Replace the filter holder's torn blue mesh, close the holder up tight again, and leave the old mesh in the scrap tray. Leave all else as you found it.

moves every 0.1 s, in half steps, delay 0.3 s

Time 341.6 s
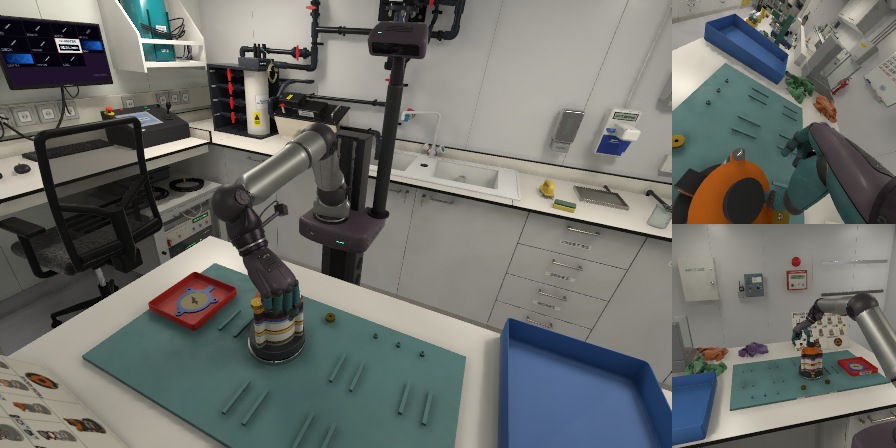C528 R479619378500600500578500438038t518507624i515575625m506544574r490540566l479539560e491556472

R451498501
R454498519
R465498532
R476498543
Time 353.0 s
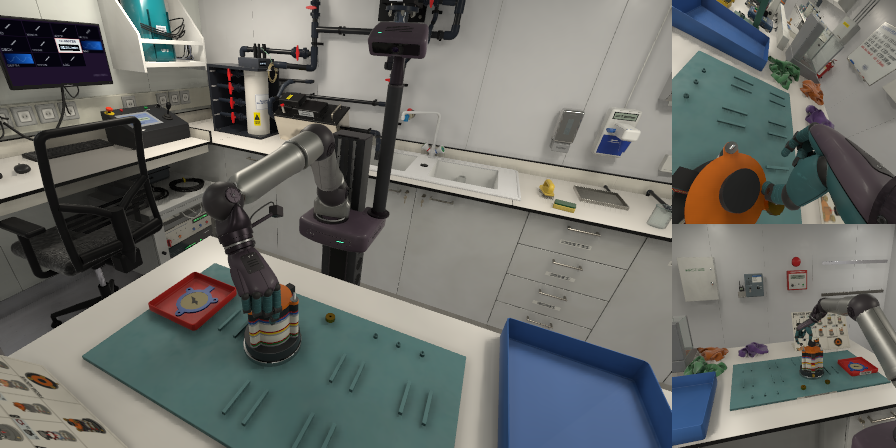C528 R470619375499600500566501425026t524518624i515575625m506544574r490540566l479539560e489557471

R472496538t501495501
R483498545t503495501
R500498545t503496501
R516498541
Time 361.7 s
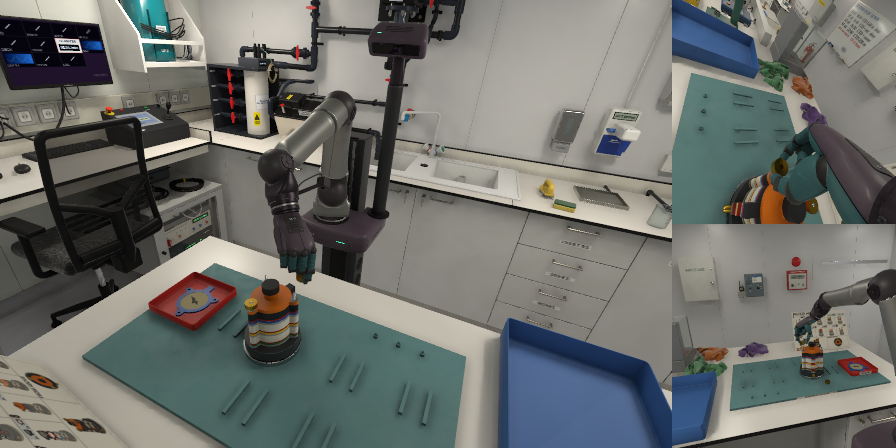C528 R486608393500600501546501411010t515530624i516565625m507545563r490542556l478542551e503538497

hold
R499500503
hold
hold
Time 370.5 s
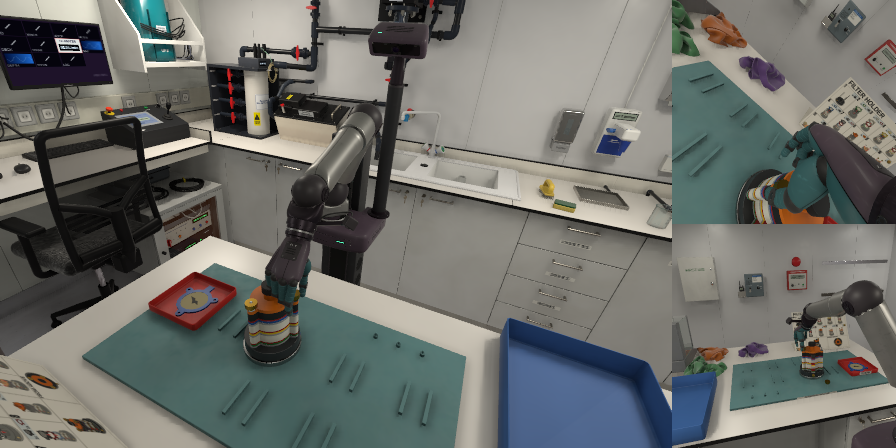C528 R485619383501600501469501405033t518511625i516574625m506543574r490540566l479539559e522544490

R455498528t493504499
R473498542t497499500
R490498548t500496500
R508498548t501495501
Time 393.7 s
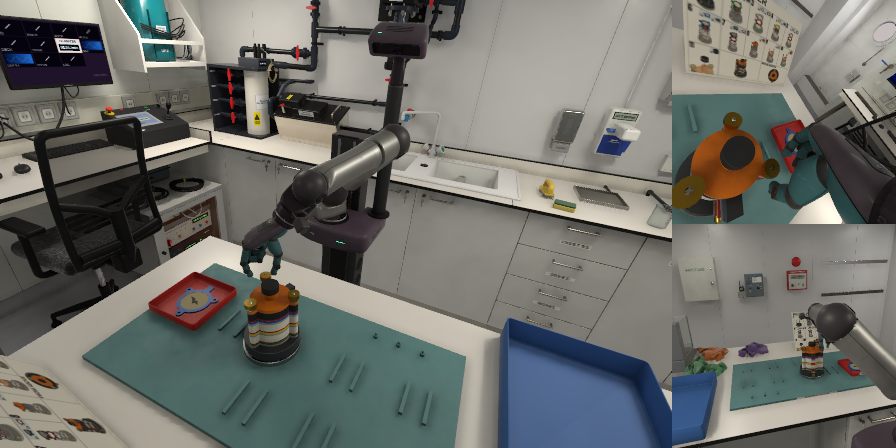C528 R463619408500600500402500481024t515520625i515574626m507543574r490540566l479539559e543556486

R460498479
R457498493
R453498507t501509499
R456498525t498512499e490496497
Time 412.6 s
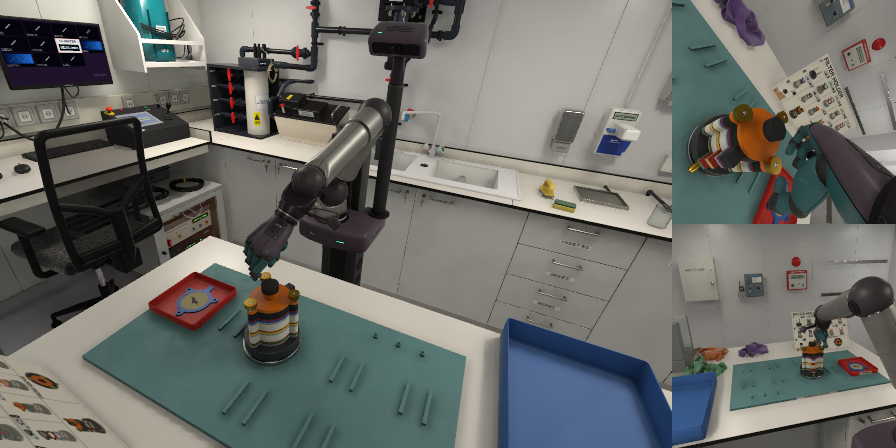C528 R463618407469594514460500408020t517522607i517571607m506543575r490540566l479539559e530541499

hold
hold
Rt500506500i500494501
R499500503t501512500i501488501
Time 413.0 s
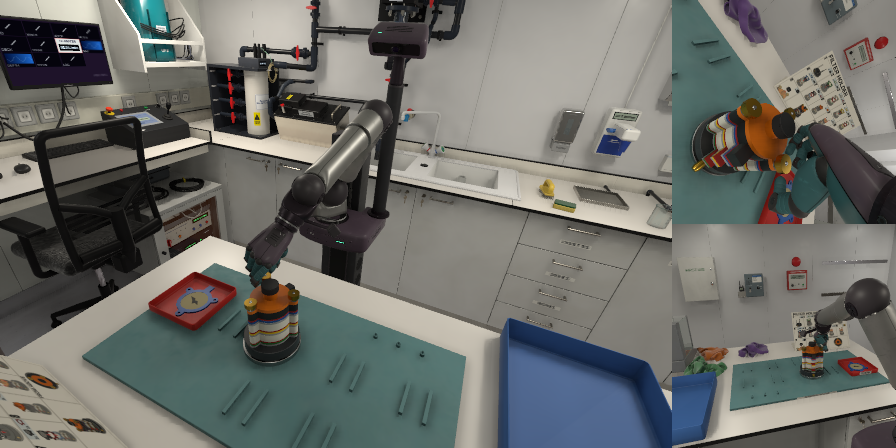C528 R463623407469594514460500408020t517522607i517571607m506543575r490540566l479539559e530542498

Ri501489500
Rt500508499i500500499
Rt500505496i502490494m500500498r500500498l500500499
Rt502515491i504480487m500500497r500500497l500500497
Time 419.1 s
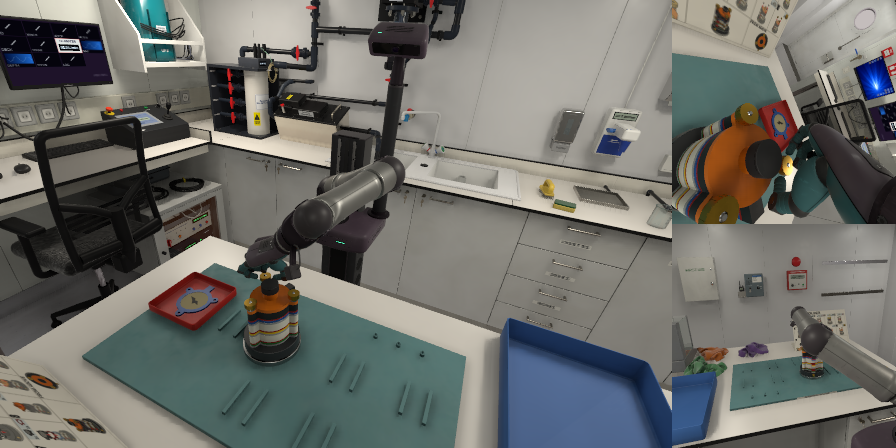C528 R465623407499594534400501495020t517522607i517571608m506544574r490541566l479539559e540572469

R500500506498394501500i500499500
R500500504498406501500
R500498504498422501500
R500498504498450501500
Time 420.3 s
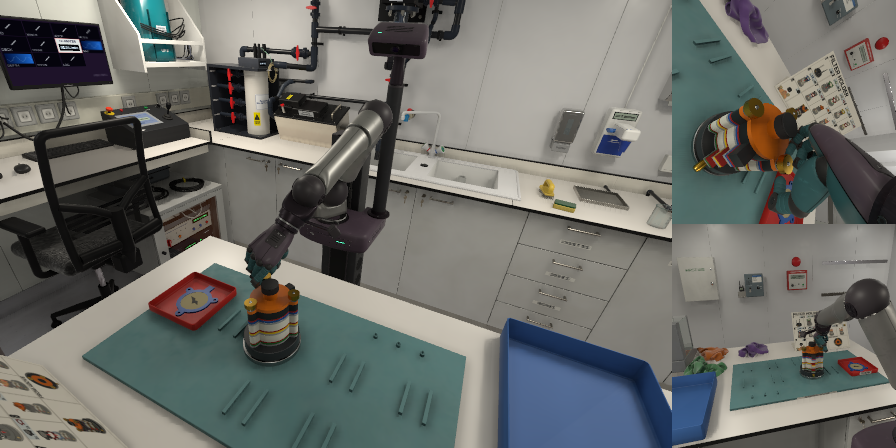C528 R464623407469594514460500408020t517522607i517570608m506544574r490541566l479539559e530542498

Rt501504499i501495497
Rt501510494i503485491m500500497r500500498l500500498
Rt502520488i505476484r500500497
R500498504500508500500t503523486i506474482m500500497l501500497e520512490
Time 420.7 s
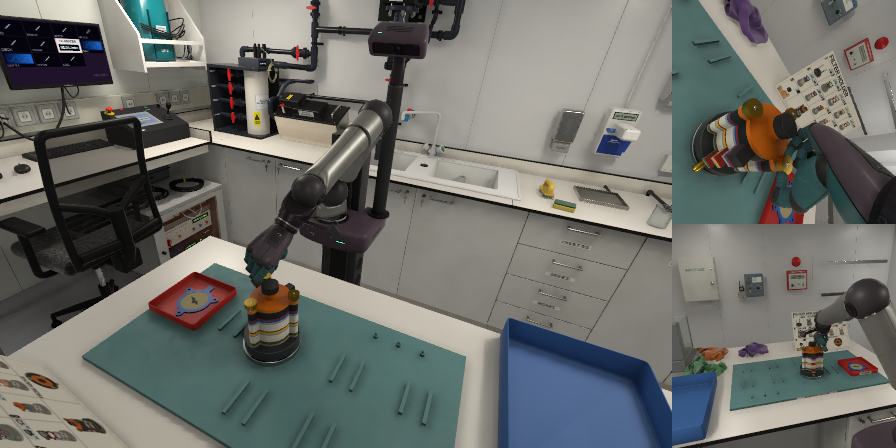C528 R463623407469594514460500408010t517529607i517565609m506544574r490541566l479539559e530542497

R501498504500524500500t503525485i506473482m500500497r500500497
R501498504500538500500m500500497r500500497l501501498
R501498504498546501500m500500497l500500498
R501498502498548501500t504525485m500500497r500500497l500500498
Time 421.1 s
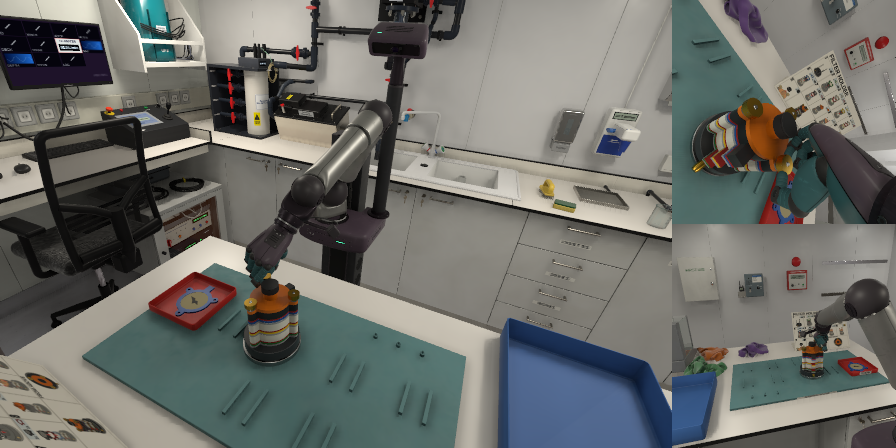C528 R463623407469594514459500409009t517530606i518564608m506544571r490540563l479539557e530542497

R501498502500550500500
R501498502500550500500m500500497r500501497l500501498
R501498502500550500500
R501498502500550500500m500500497r500501498l500501498
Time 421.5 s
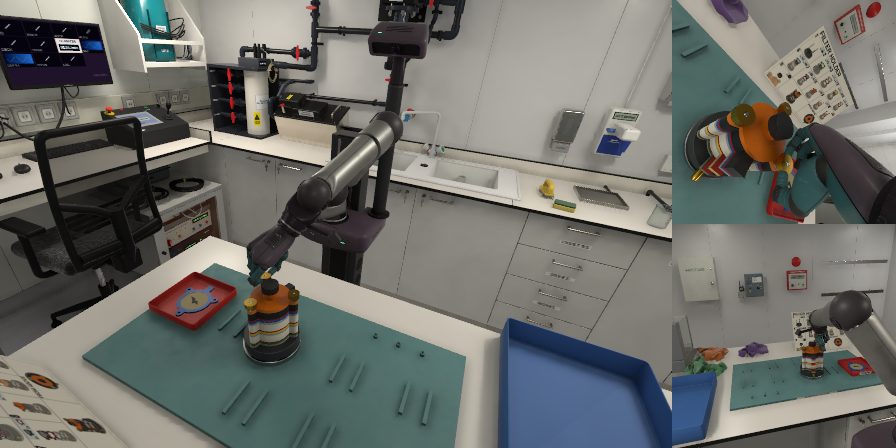C528 R464623407473594521439500420009t517530606i518564608m506544568r490540560l479539554e539549491

R501498502500550500500
R499498503501550502500
R499498503501550502500m500501499r500501499l500501499
R499498503500552500500
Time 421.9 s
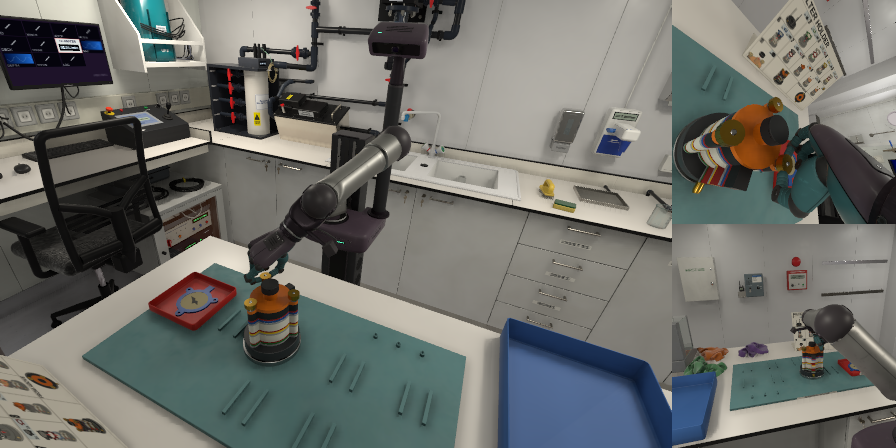C528 R464623407480594527420500441009t517530606i518564608m506544564r490541558l479540552e544558484

R499498503500552500500
R499498503500550500500
R499498503500550500500
R499498503500550500500
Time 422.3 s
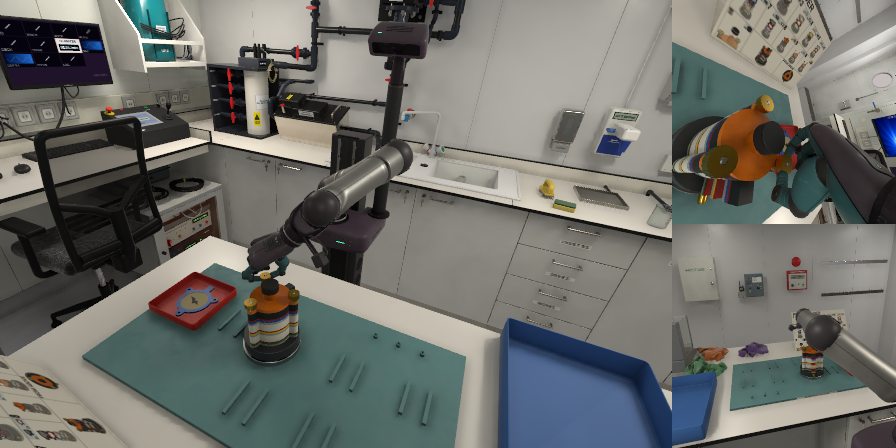C528 R464623408488594532406500466009t517530606i518564608m506545563r490542556l478541551e545566477

R499498503500550500500
R499498503500550500500e464540456
R499498503500550500500
R497498503500550500500
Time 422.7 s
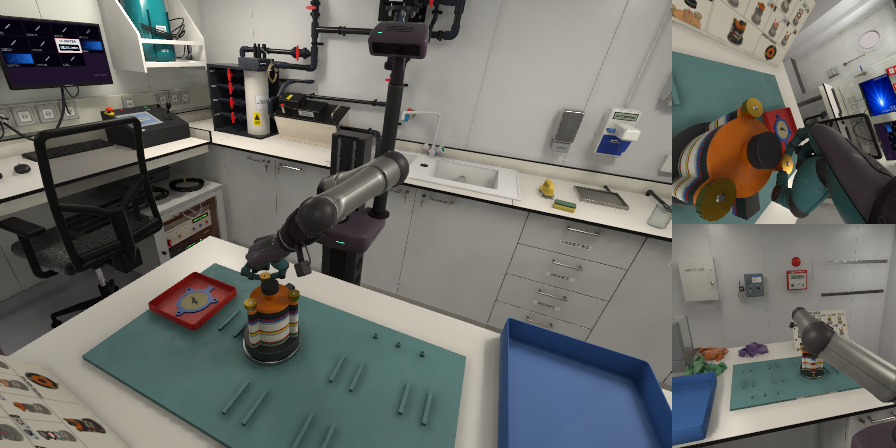C528 R465623408498594534400500494009t517530606i518564608m506545563r490542556l478542551e541572470

R497498503500550500500
R497498503500542500500
R497498503500528500500
hold
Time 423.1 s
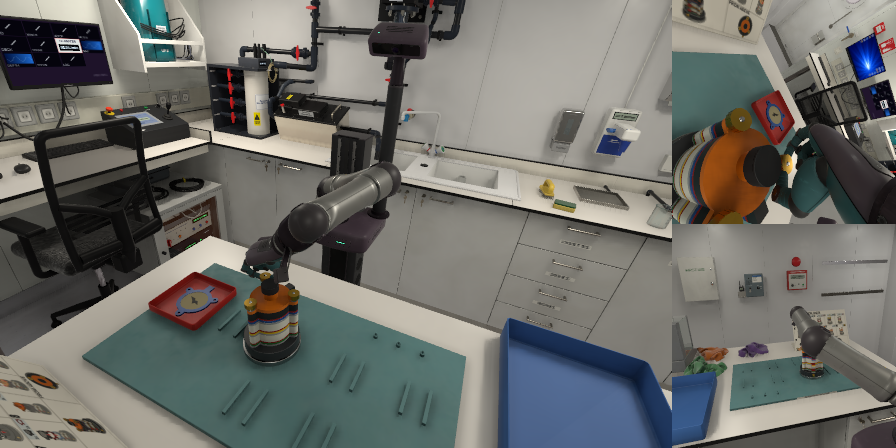C528 R465623408507594533402500522009t517530606i518564608m506545563r490542556l478542551e535577463

hold
hold
hold
Rt502513494i503485493
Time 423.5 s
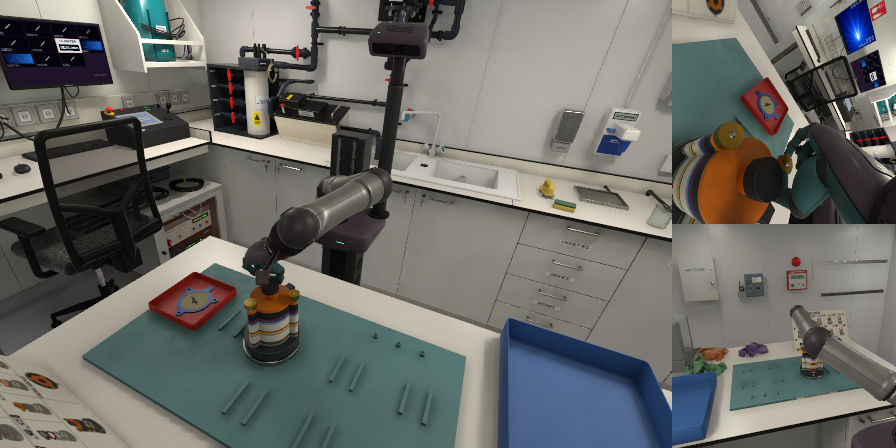C528 R466623407513594531408500540009t517530606i518564608m506545563r490542556l478542551e530580460

Rt500501500i500499500
Rt499498500i499502500
Rt499495501i499504500
Rt500493499i499508499m500499503r500499502l500499501
Rt500493499i499507499m500499506r500497503l501497503
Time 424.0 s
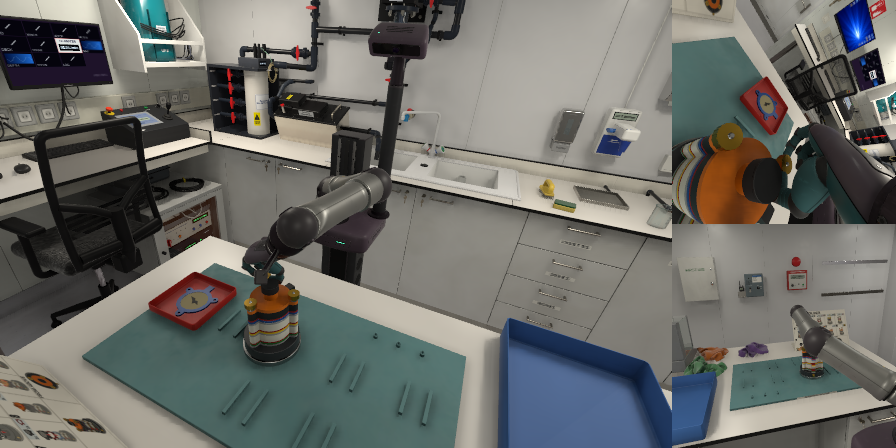C528 R466623408513594531408500540011t517529607i519565609m506545563r490542556l478542551e529580459

Rt501496499i499504499m500500507r500499506l501498505
Rt501500500i499500500m500500506r500499504
Ri500499500m500500506r500500503
Rt500501500r500500502l500501503
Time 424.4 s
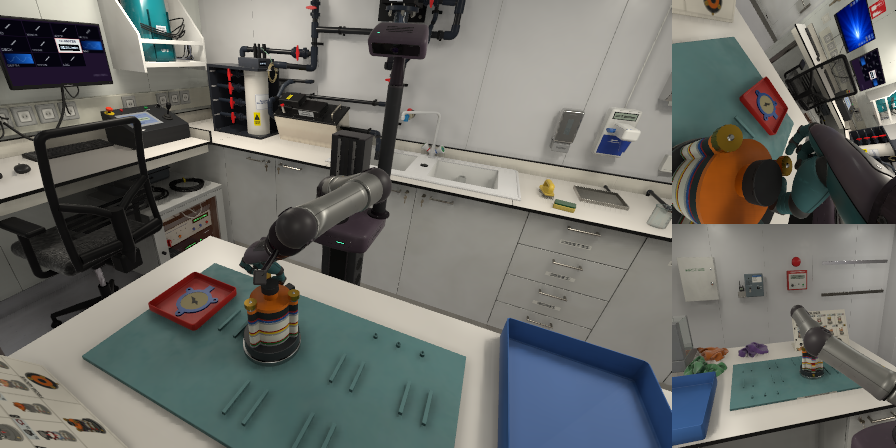C528 R465623408514594531408500540021t516522606i517572608m506544567r490540559l479539553e529580459

Rr500500502
Rr500500502l500500503
Rr500500502
hold
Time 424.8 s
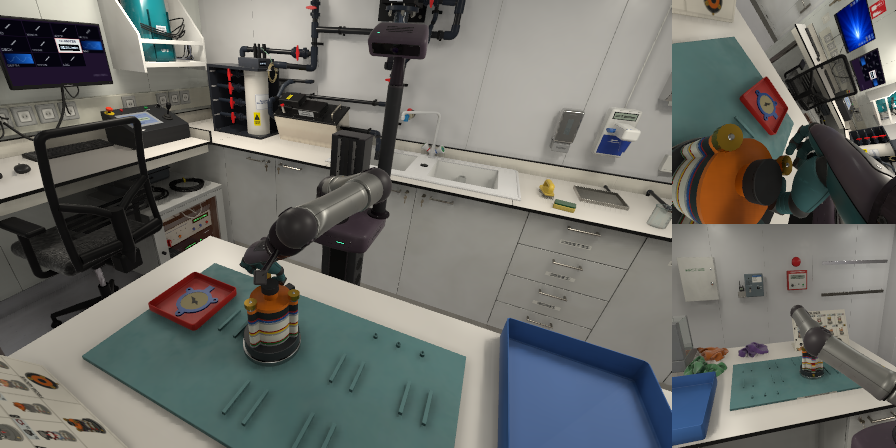C528 R465623408514594531408500540021t517522606i517572608m506544574r490540563l479540557e529580459

R499498503500490500500r500500502
R498498501500470500500
R500498500500446500500
R501498502500422500500
R501498502500406500500e574448572
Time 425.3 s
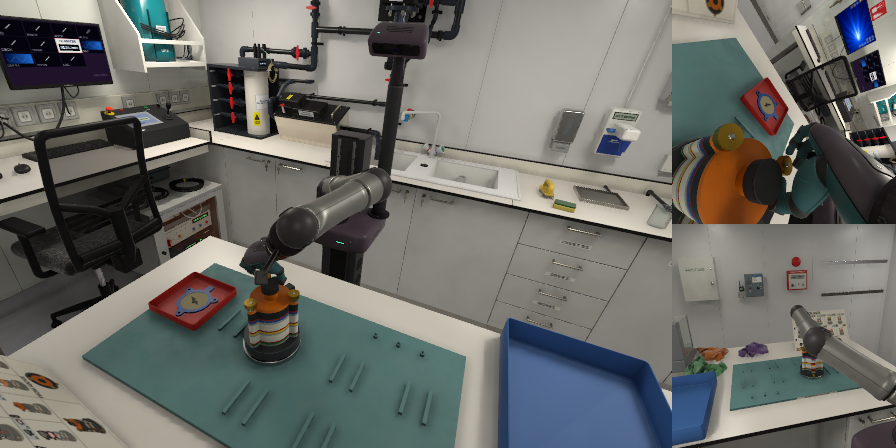C528 R465623407513594532407500538021t517522606i517572608m506544574r491540566l479539559e530580460

R501498502500396500500
R499498503498392501500
R500500504498392501500
R498500505498392501500
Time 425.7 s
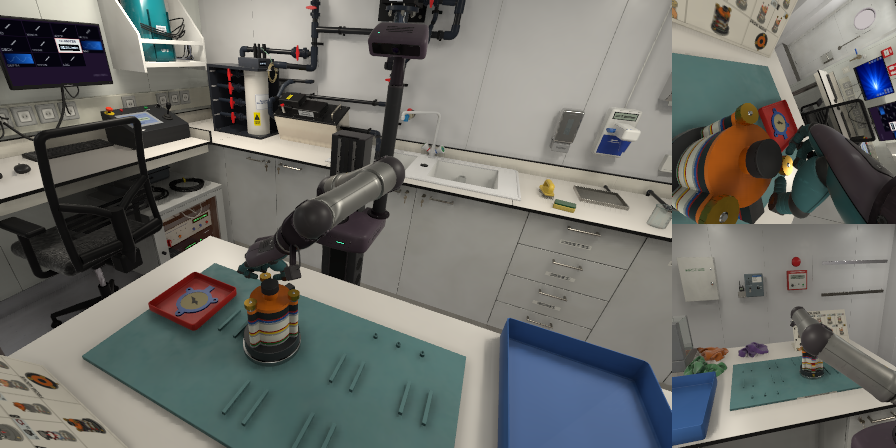C528 R465623407499594534400501496021t517522606i517572608m506544574r491540566l479539559e539574467

R498500505499392503500
R500500504499398503500t500501500i500499500
R500498506498412501500
R500498504498436501500
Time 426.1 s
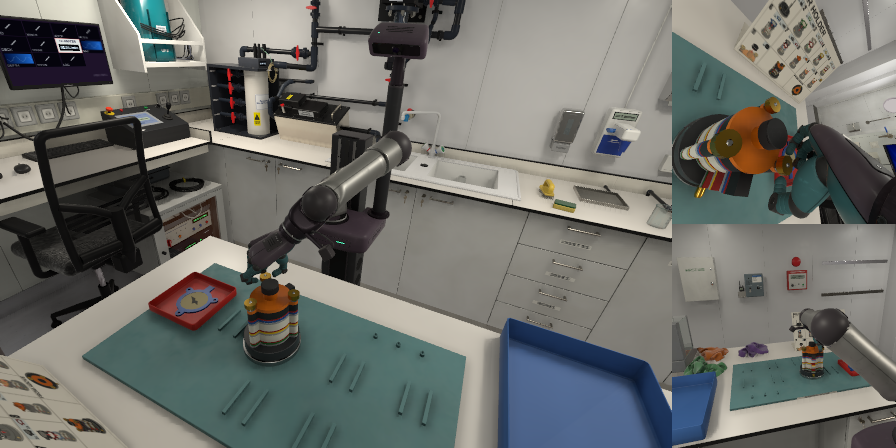C528 R464623407480594528421501439021t517522606i517572608m506544574r491540566l479539559e544560482

hold
R499498503498484501500
hold
hold
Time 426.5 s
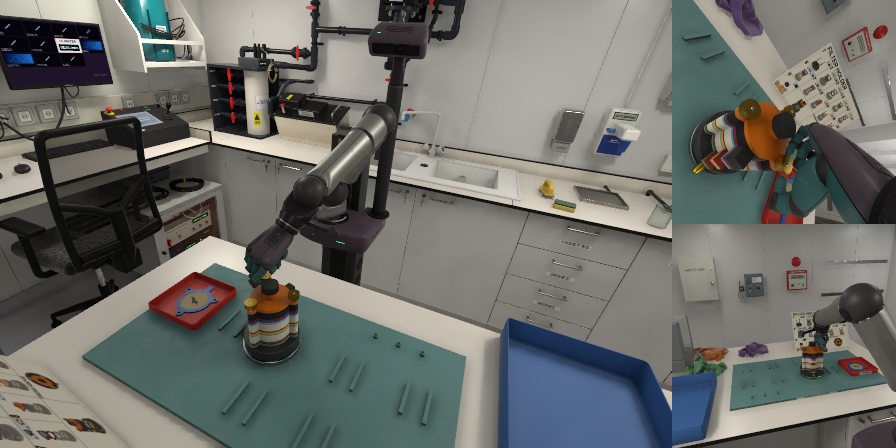C528 R463623407469594516457501410019t517523606i517571608m506544574r491540566l479539559e533544495

hold
hold
hold
Rt501511500i502488500
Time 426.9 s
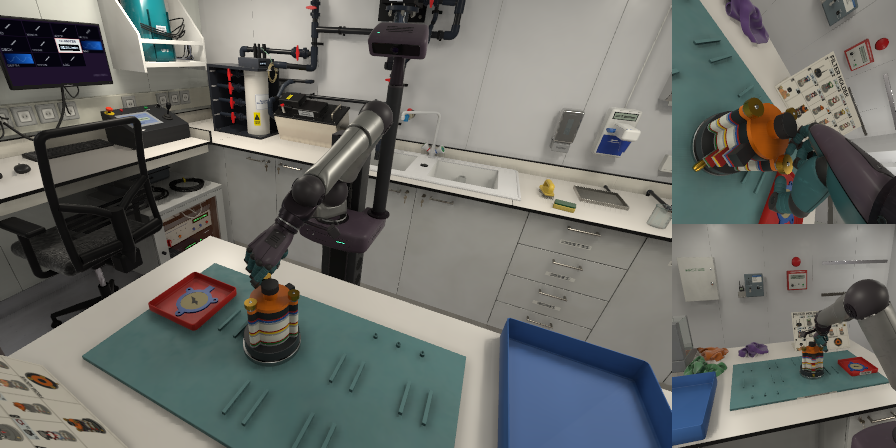C528 R463623407468594514460500408019t517523606i517571608m506544574r491540566l479539559e530543497

hold
Rt501510500i501492500
Rt500503499i500495497r500500499
Rt501510494i502485491m500500498r500500497l500500498
Rt502520487i505476483m500500497
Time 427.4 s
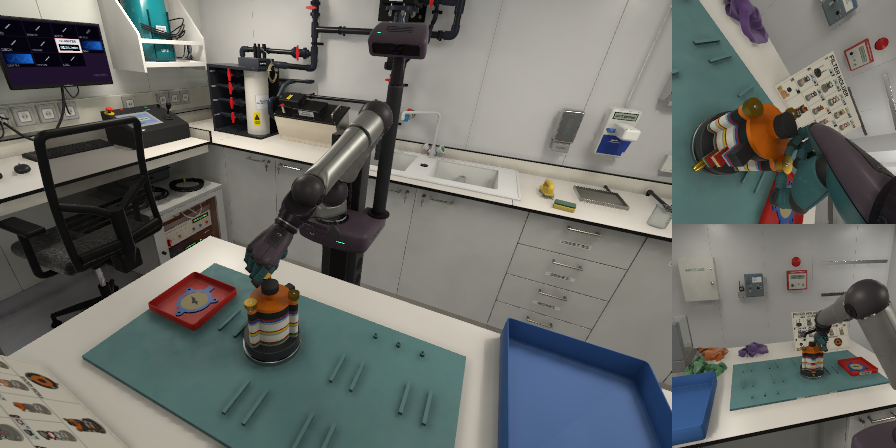C528 R463623407468594514460500408010t517529607i518565609m506544574r491540566l479539559e530542497

R500498504500508500500t503523486i506475482m500500497r500500497l501500497
R501498504500524500500t504526485i506473482m500500497r500500497
R501498504500538500500m500500497l501501498
R501498504500546500500m500500497r500500497l500500498e563554457
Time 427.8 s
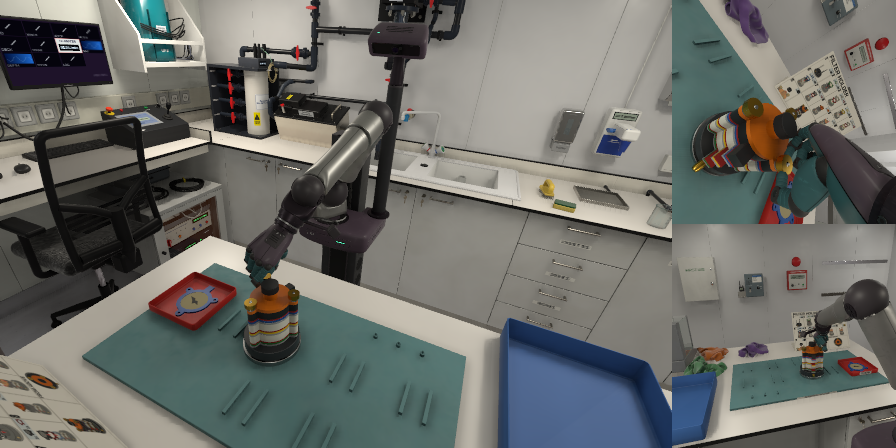C528 R463623407469594514460500408010t517529606i518564608m506544572r491540564l478539558e530543497

R501498502498550501500m500500497l500500498
R501498502498550501500m500500497r499500497l500500498
R501498502498550501500
R501498502500550500500m500500497r500501498l500501498
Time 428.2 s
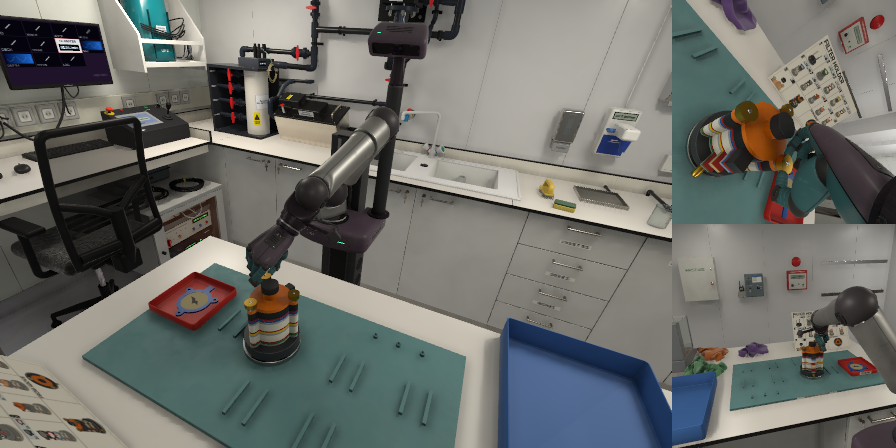C528 R463623407472594519445501416009t517530606i518564608m506544568r491540561l479540555e537547493

R501498502500550500500
R501498502500552500500
R501498502500552500500m500501499r499501499l500501499
R501498502500550500500
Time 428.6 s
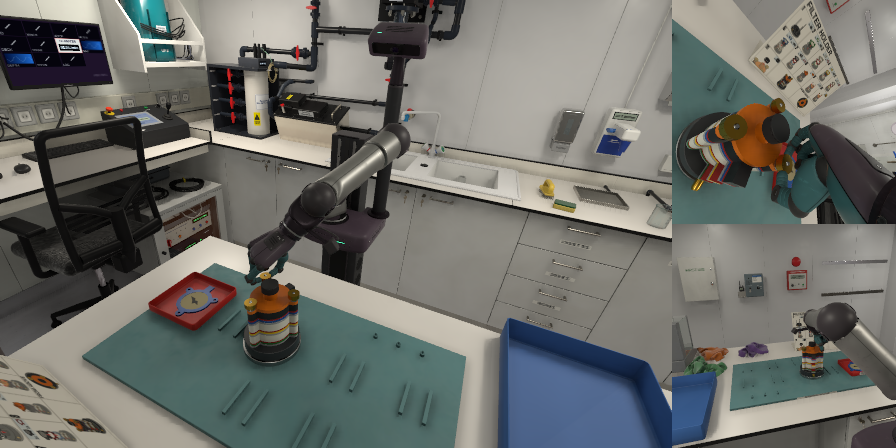C528 R464623407478594526424500435009t517530606i518564608m506544565r490540558l479540553e544557486

R499498503500550500500
R499498503500550500500r500501499
R498498501500550500500
R498498501500550500500
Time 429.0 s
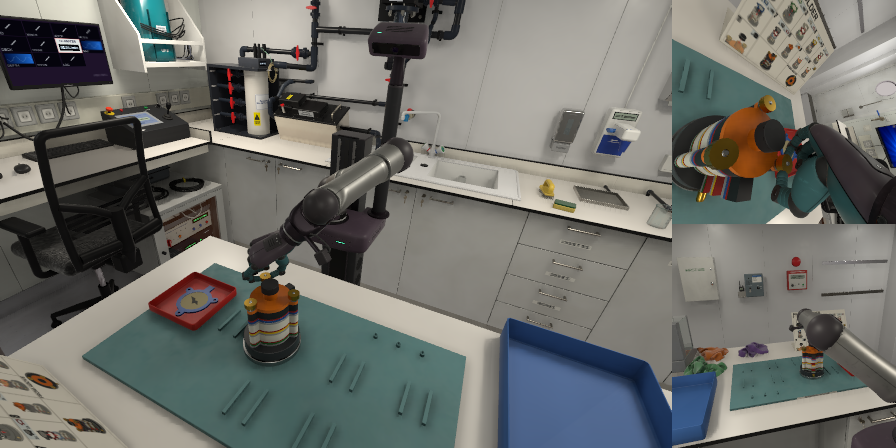C528 R464623408486594531409500459009t517530606i518564608m506545563r490541557l478542552e545564478

R498498501500550500500
R498498501500550500500
R499498503500550500500
R499498503500550500500
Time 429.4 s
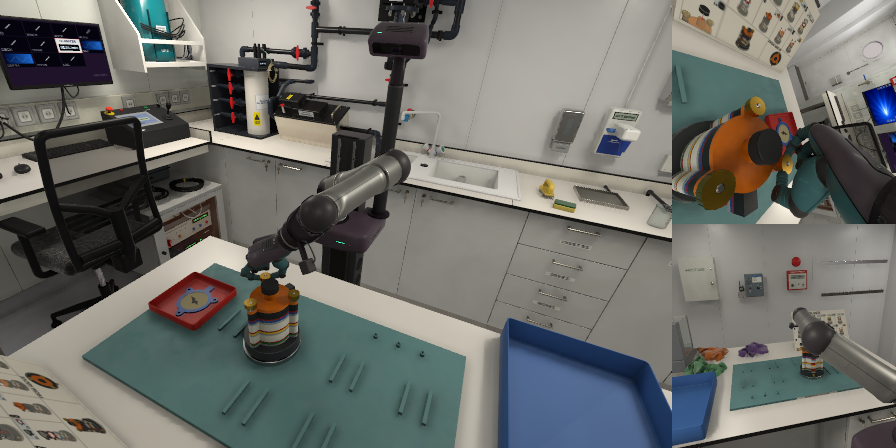C528 R465623408496594534401500486009t517530607i518564608m506545563r490542556l478542551e543571471

R499498503500550500500
R496498501500552500500
R497498503500542500500
R497498503500528500500
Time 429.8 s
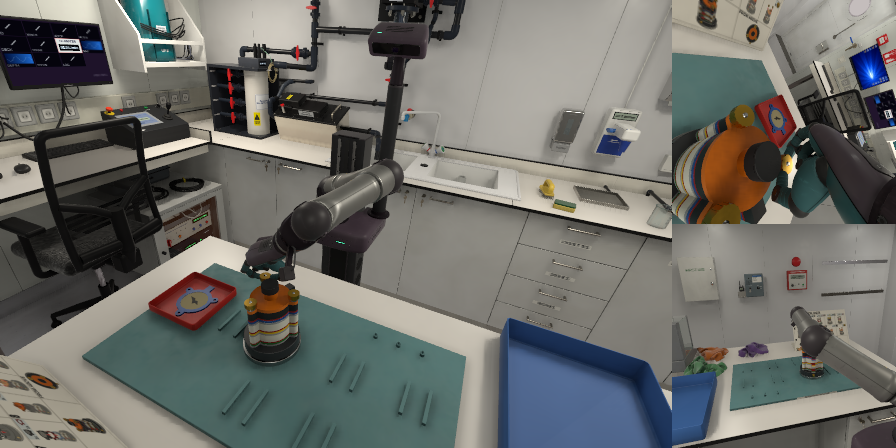C528 R465623408505594533401500515009t517530607i518564608m506545563r490542556l478542551e537576465

hold
hold
hold
hold
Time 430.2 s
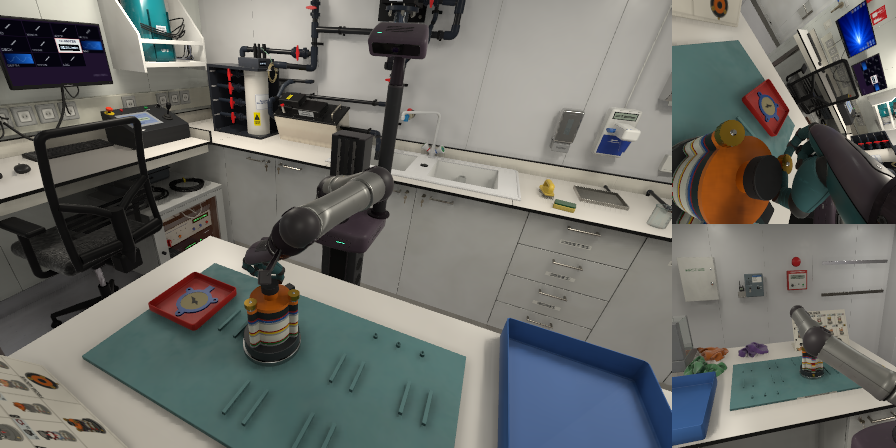C528 R466623408512594531408499538009t517530607i518564608m506545563r490542556l478542551e530579460

Rt502514493i503484492
Rt500501500i500499500
Rt500498500i500502500
Rt500496500i499504500
Rt500493500i499507499m500499503r500499502l500499501
Rt500493500i499507499m500500506l500498504
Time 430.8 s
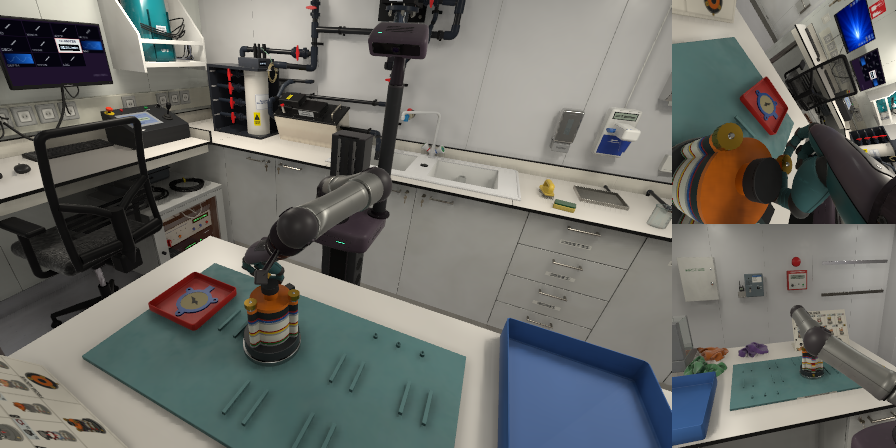C528 R466623408513594531408500540011t517529607i518565609m506545563r490542556l478542551e530580460

Ri499504499m500500506r500499506l500499503
Rt500499499m500500506r500499504l501499505
Rt500501499i500499500m500499505l501499504
Rm500499504r500500502l501499504
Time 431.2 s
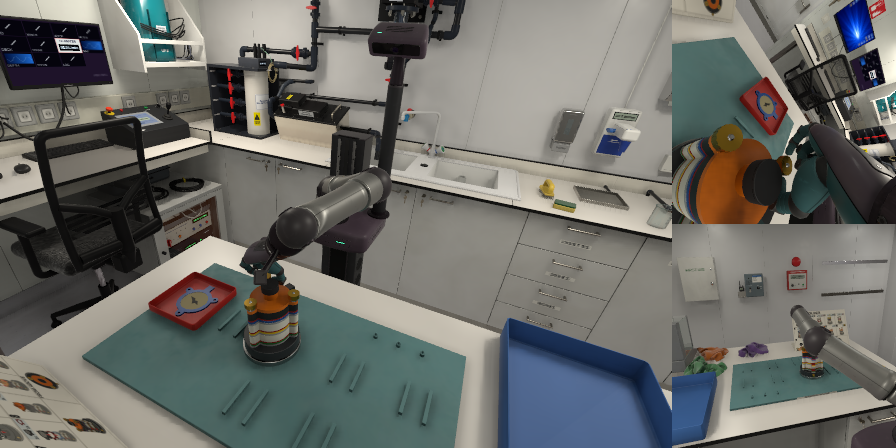C528 R465623408513594531408500540022t517522607i517572608m506544567r490541558l478540554e529580459

Rt500501500r500500502l500500502
Rr500500502l500500502
Rm500500501r500500502
Rr500500502
R499498503500490500500e511504502
